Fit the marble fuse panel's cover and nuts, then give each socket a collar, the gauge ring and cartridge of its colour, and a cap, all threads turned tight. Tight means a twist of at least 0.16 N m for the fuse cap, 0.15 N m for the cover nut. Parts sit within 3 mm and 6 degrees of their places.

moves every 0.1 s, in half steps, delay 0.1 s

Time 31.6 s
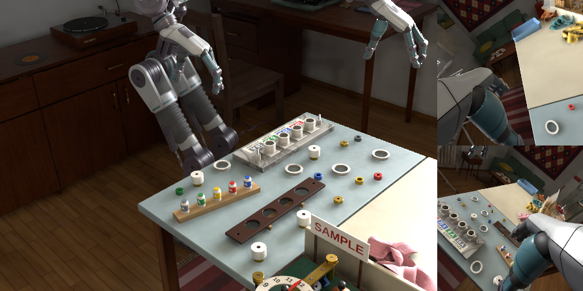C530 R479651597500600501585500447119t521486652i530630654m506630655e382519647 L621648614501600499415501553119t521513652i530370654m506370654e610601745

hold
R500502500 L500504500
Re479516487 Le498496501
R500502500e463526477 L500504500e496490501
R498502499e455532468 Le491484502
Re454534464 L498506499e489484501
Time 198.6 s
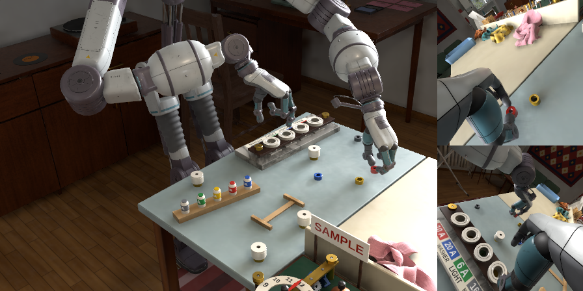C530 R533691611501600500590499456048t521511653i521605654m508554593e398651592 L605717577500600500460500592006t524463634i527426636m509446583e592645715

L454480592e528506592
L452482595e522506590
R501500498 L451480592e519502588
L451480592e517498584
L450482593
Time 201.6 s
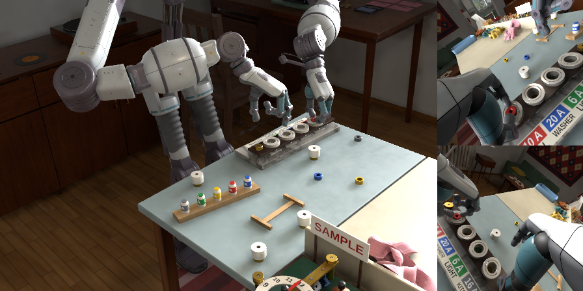C530 R531690608500600500590500456048t521511653i521605654m508554593e396648591 L572711641494600496460501591006t524463634i527426636m509445581e599645778

hold
Lt501497499i500503499m500499499
Lt500499500i500501500m500500499
Lt500501500i500499500m500501500
Lm500501501
Lt500502500i500498500
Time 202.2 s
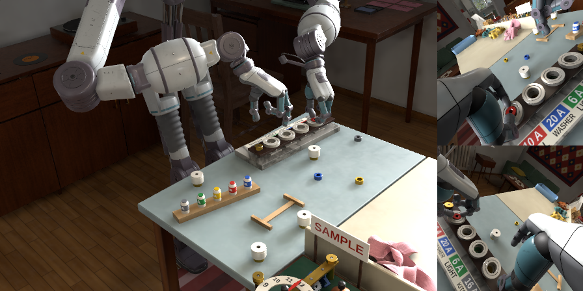C530 R531689608500600500590500456048t521511653i521605654m508554593e396648591 L572711641494600496460501591007t524463634i527426636m509446581e599645778

Lt500503500i499494500m500500505
Lt500506500i499492500m500500507
Lt500507501i499491499m500500508
Lt500504500m500500506
Lm500500504
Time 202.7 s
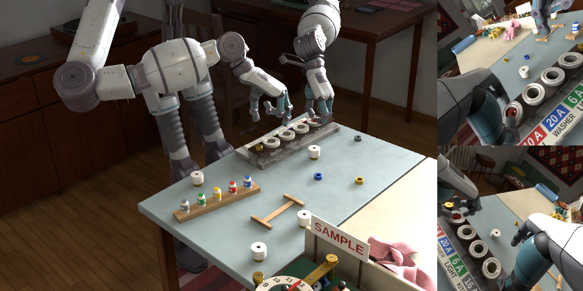C530 R531690608500600500590500456048t521511653i521605654m508554593e396648591 L572711641494600496460501591018t524470634i526416635m509446589e599645778

Lt500499499
Lm500499502
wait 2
L497484500501500498500t500504500i499496500
L494470501503500497500t500507501i499493500
L490464510503500497500t499510506i498490506
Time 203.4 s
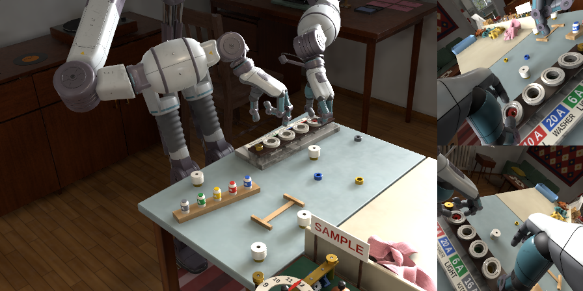C530 R531690608500600500590500456048t521511653i521605654m508554593e396648591 L572710641495600497460501591020t524470633i526414635m509445593e599645778

L485470521503500497500t496511511i497490511e508484509
L485482531503500497500t497511515i497489516e506486518
L483492537503500497500t499508513i498492513e501490524
L480502538503500497500t501506509e498496524
L484504533503500497500t502503504i500499503
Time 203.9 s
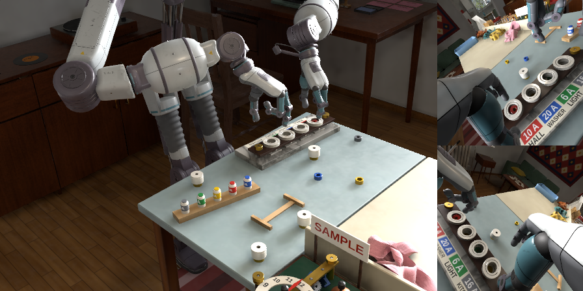C530 R531690608500600500590500456048t521511653i521605654m508554593e396648591 L569704647498600498460500591044t521486649i521397652m509445593e601642781

L490512522503500497500t502501502
L495514509t502500501
L499514502t501501500
L501512498t498501500
L503508500
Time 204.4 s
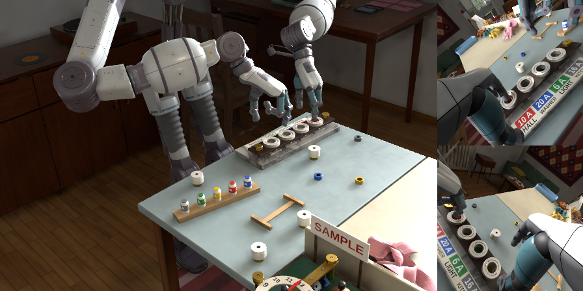C530 R531689608500600500590500456048t521511653i521605654m508554593e396648591 L566706652500600500459500591048t524488653i521396654m509445593e600642784

L504508501t498500500
L507508501
L508510499i500499500
L507510503
L505508507
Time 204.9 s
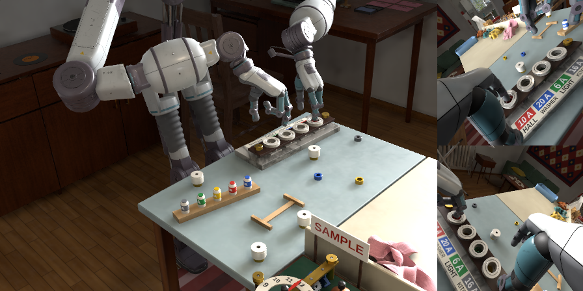C530 R531689609500600500590500456048t521511653i521605654m508554593e396648591 L567708652500600499460501592048t521489653i522396654m509445593e599643785

L503500500
L502498494
L499500492i499500500
L498498490i499499500
L497492495
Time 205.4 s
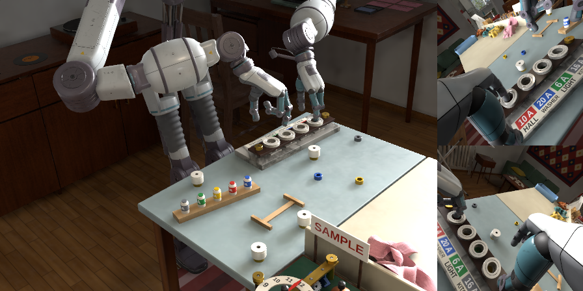C530 R531689608500600500590500456048t521511653i521605654m508554593e396648591 L568708652500600500460500591048t521489653i522396655m509445593e599643784

L497484500
L501480496
L505478484
L510486469
L516496461
